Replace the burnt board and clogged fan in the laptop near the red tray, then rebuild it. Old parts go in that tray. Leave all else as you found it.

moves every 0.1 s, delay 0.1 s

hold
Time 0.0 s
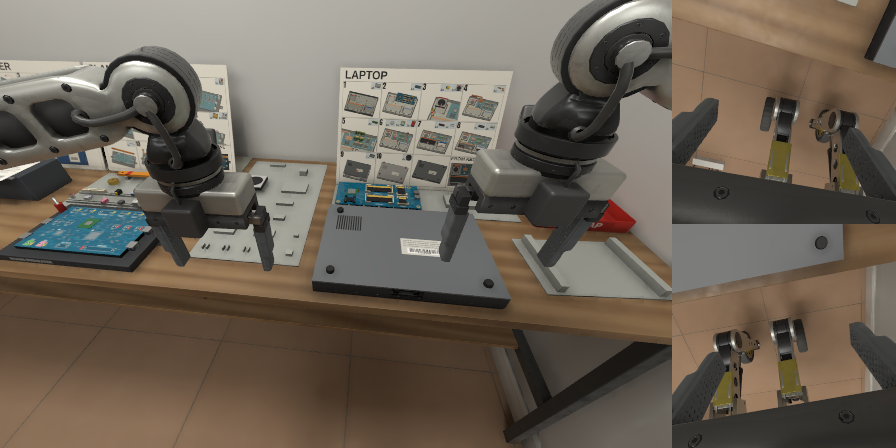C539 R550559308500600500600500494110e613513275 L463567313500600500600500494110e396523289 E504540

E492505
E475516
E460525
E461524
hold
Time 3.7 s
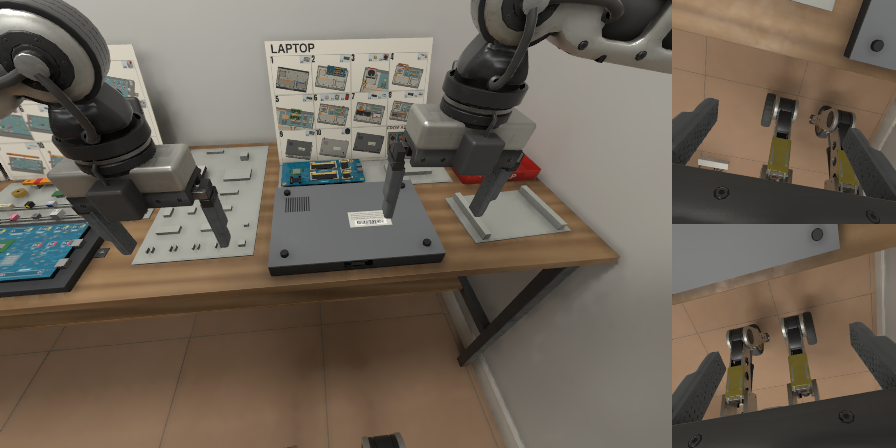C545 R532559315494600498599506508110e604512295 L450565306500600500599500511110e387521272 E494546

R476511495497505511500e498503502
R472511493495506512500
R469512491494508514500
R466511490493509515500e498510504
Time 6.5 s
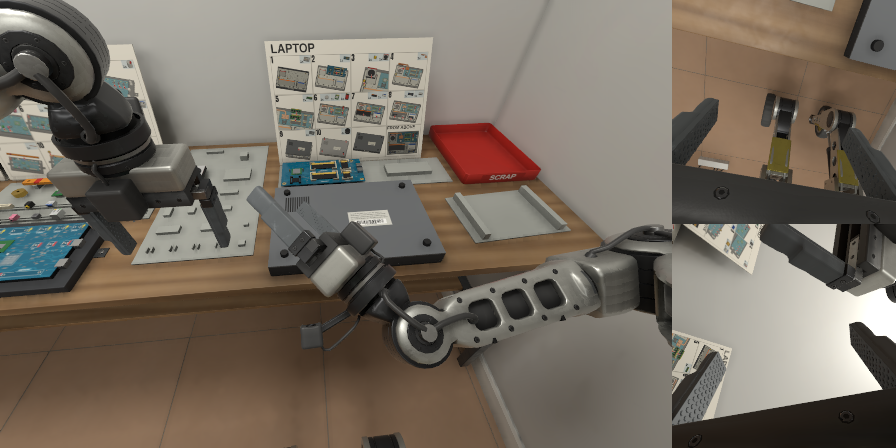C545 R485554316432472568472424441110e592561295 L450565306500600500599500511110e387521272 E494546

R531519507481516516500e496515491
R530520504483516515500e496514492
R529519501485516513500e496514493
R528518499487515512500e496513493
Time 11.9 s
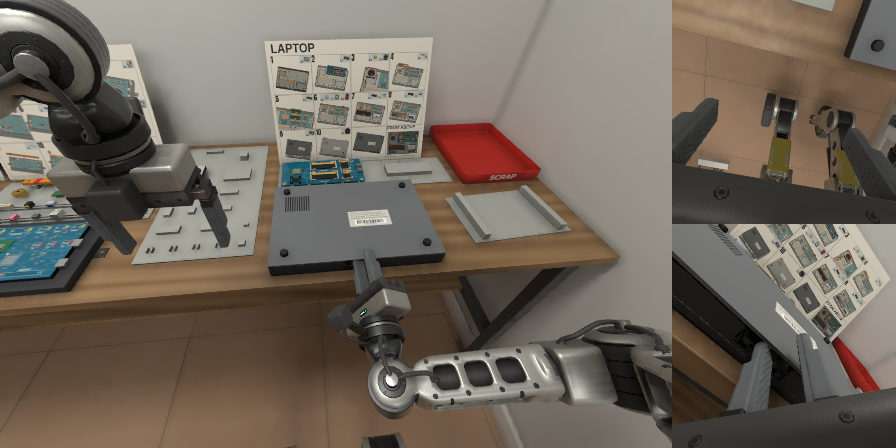C545 R514598328489500599547412506024e590583276 L450565306500600500599500511110e387521272 E494546

R497498500502500481500
R497499500502500481490e496497508
R497499500502500481500
R497499502502500482500
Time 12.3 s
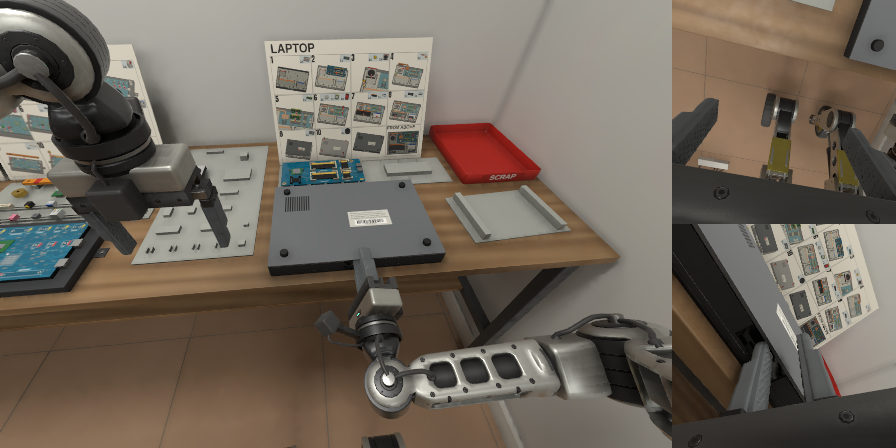C545 R512598328489500599521402503022e589582279 L450565306500600500599500511110e387521272 E494546

R497499505502500487500
R498499507501500493500
R499499507500500497500
hold
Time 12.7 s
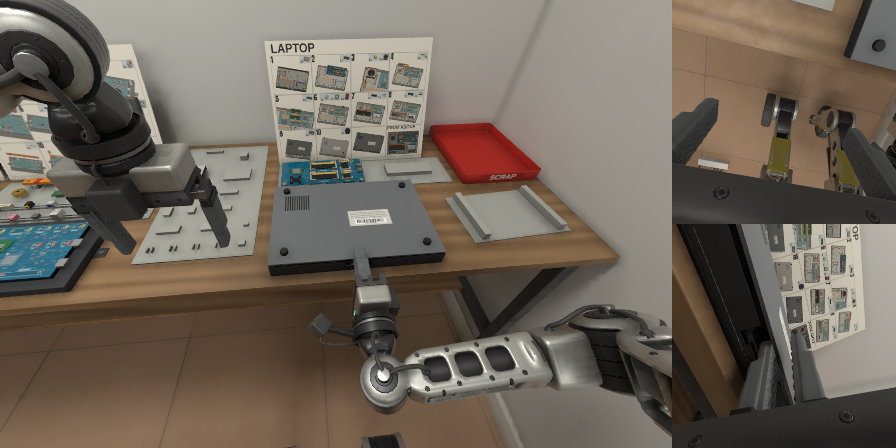C545 R511597330489500599501400500014e588581281 L450565306500600500599500511110e387521272 E494546

R500500502
hold
R500500500500500500486
R500500500
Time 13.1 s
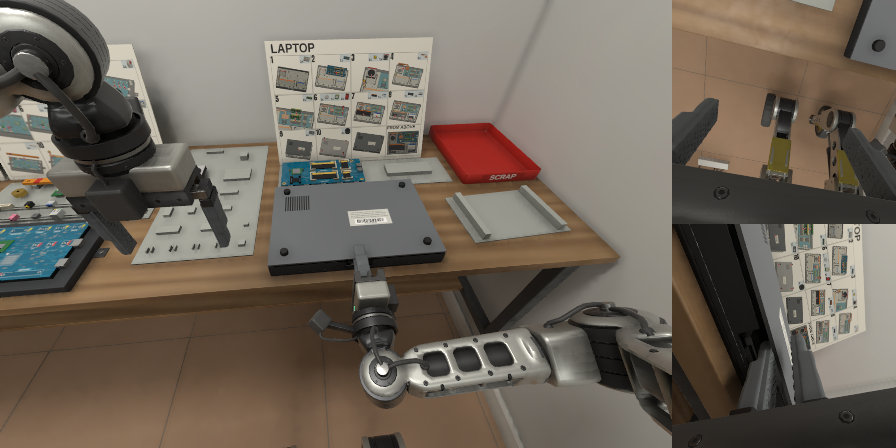C545 R511597331489501599500400501014e588581281 L450565306500600500599500511110e387521272 E494546

hold
hold
hold
hold
R502491500
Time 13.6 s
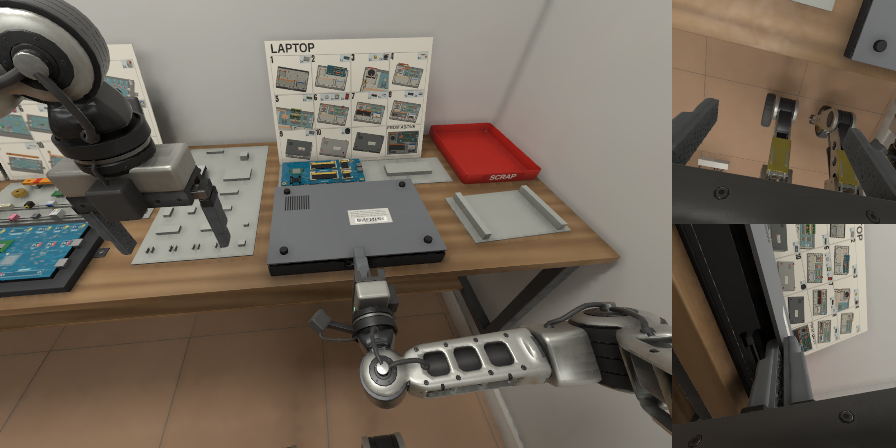C545 R511597331489502599500400502002e588581281 L450565306500600500599500511110e387521272 E494546

R505485501
R517487502
R531492502502500500500e528483496
R544495503e538475491
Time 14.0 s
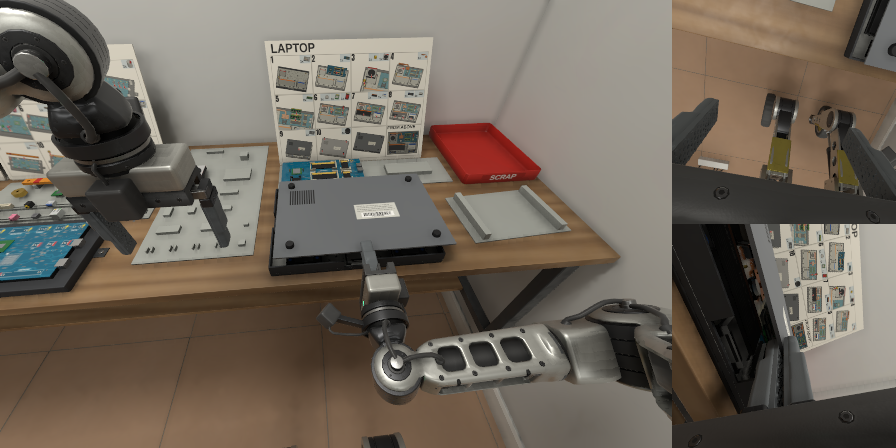C545 R517593332489502599500400502002e592579281 L450565306500600500599500511110e387521272 E494546

R552498504e543471485
R556499505e543468480
R557499505e539466477
R556499504502501500500e534465477
